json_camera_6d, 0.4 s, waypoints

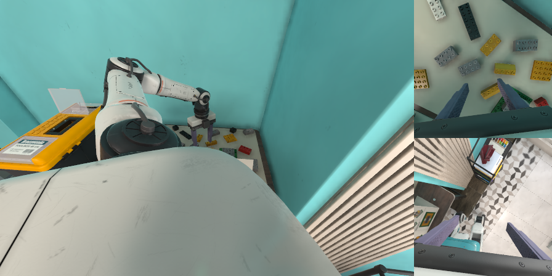R 303 237 8, 0 77 64, 29 61 -73, 128. L -23 25 804, 1 77 64, 83 -36 42, 77. Base. Head 73 40. Camera 606, 0 -77 -64
{"right": {"position": [0.303, 0.237, 0.008], "rotation": [0.958, -0.183, 0.221, 0.287, 0.615, -0.735], "gripper": 0.128}, "left": {"position": [-0.023, 0.025, 0.804], "rotation": [-0.553, -0.530, 0.643, 0.833, -0.359, 0.421], "gripper": 0.077}, "base": [0.000, 0.000, 0.000], "head": [1.280, 0.694]}

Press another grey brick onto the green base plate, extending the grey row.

{"right": {"position": [0.303, 0.237, 0.008], "rotation": [0.958, -0.184, 0.221, 0.287, 0.614, -0.735], "gripper": 0.128}, "left": {"position": [-0.075, 0.027, 0.830], "rotation": [-0.755, -0.419, 0.504, 0.656, -0.484, 0.579], "gripper": 0.077}, "base": [0.000, 0.000, 0.000], "head": [1.280, 0.694]}
